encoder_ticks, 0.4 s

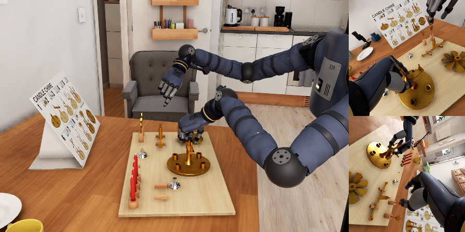R joints 53 45 -36 87 87 -71 -68, 627 -236 186, 43 3 -90, 9 99 8, 19, tips 15 23 124, 16 70 125, 7 43 75, -10 40 66, -21 39 59. L joints 53 21 -66 105 28 -75 69, 540 -41 110, 3 -28 -96, -99 15 -7, 8, tips 15 -30 124, 16 -63 126, 6 -44 74, -10 -40 65, -21 -39 59. Torso joints 642. Base. Camera 582 1019 592, 1 -94 -35, -100 -1 1
2647,2560,1633,3033,3037,1245,1269,19,15,23,124,16,70,125,7,43,75,-10,40,66,-21,39,59,2655,2286,1296,3245,2364,1200,2830,8,15,-30,124,16,-63,126,6,-44,74,-10,-40,65,-21,-39,59,642,0,0,2048

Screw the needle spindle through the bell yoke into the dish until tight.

2646,2561,1633,3034,3037,1245,1269,19,15,23,124,15,71,125,6,43,75,-10,40,65,-21,39,59,2686,2323,1295,3201,2540,1330,2604,0,18,-62,110,22,-30,110,6,-44,69,-10,-40,61,-20,-39,54,642,0,0,2048
